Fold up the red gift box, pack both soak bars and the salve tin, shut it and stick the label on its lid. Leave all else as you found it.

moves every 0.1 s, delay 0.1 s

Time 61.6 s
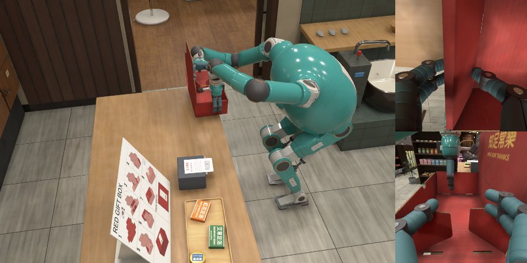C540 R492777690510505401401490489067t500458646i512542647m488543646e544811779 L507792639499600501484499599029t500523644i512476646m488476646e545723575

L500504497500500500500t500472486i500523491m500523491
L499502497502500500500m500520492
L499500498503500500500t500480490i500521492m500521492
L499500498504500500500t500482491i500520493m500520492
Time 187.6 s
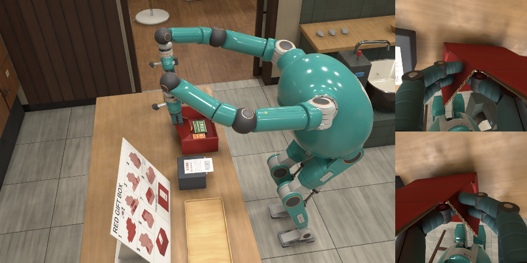C540 R458748624509596474502526597000t500492639i512505640m488515643e511717679 L464751567503596527478474594001t500507639i512494639m488484644e527720523

R503500494499499500500t500520489i500485493m500479491 L501500506t500481490i500514494m500521492
R502500495t500521488i500482491m500480491 L501500505t500480489i500517492m500520492
R501500496499499500500i500480490m500480491 L501500504i500519491m500520492
R501500497i500480489 L501500503t500480488
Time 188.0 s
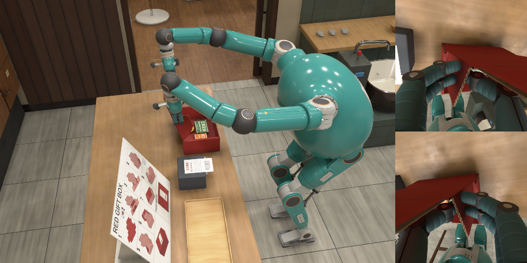C540 R459749623509596474502526597000t500494641i512507642m488511644e511718679 L465752568504596527479474594000t500506641i512493642m488488644e527720524

R501500498t500520488i500479489 L501500502i500520490
R501500499
L500500502
R500500498
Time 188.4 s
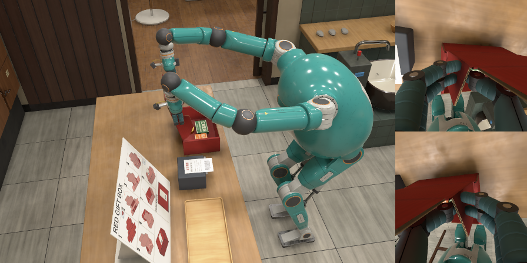C540 R459749624509596474501526597000t500493641i512506642m488511644e511718680 L465752568504596527479474594000t500506641i512493642m488488645e527720523

Ri500479488m500481492 Li500521488
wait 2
R508500497499498507500i500478487 L507500503500500507500
R515501497498497514500 L515500505500498514500
R521502498497497517500 L521500505500498518500m500518492
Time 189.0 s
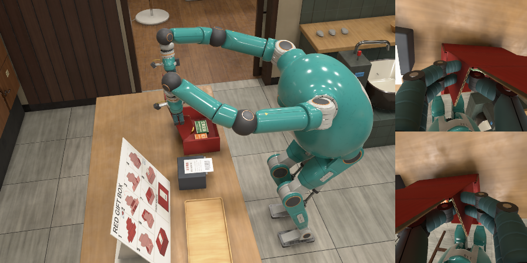C540 R459749624506596474499526597000t500493641i512506642m488511645e511718683 L466752568500596527479474594000t500506641i512493642m488488645e528721520

R522504498496498518500 L522502505500500519500
R522506498495498519500t500520489i500477486m500482492 L522504505501501520500i500522487
R521508499494498519500 L522506505503502519500
R521511499494497518500e523504537 L522508505503502519500
